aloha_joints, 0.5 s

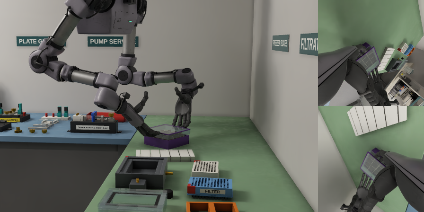R joints -47 -2 127 60 -47 85, 250 -100 997, 55 82 13, 30 -4 -95, 96, tips 15 -37 107, 29 132 104, 5 134 105, -19 133 102, -45 125 82. L joints -12 -1 108 62 -94 77, 315 37 998, -20 -97 15, -23 19 95, 96, tips 15 38 106, 29 -132 104, 5 -133 106, -19 -134 101, -45 -125 82. Torso joints 639. Base. Camera 778 -1675 1290, -30 94 -16, 95 31 0
[-0.207, -0.013, 1.884, 1.086, -1.641, 1.353, 1.00, 0.015, 0.038, 0.106, 0.029, -0.132, 0.104, 0.005, -0.133, 0.106, -0.019, -0.134, 0.101, -0.045, -0.125, 0.082, -0.814, -0.029, 2.214, 1.044, -0.826, 1.487, 1.00, 0.015, -0.037, 0.107, 0.029, 0.132, 0.104, 0.005, 0.134, 0.105, -0.019, 0.133, 0.102, -0.045, 0.125, 0.082, 0.639, 0.000, 0.000, 0.000]

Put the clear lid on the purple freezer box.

[-0.197, -0.014, 1.811, 1.114, -1.615, 1.310, 1.00, 0.015, 0.038, 0.106, 0.029, -0.132, 0.104, 0.005, -0.132, 0.106, -0.018, -0.125, 0.107, -0.045, -0.125, 0.082, -0.786, -0.014, 2.148, 1.125, -0.802, 1.431, 1.00, 0.015, -0.038, 0.107, 0.029, 0.132, 0.104, 0.005, 0.127, 0.109, -0.019, 0.132, 0.103, -0.045, 0.126, 0.082, 0.639, 0.000, 0.000, 0.000]
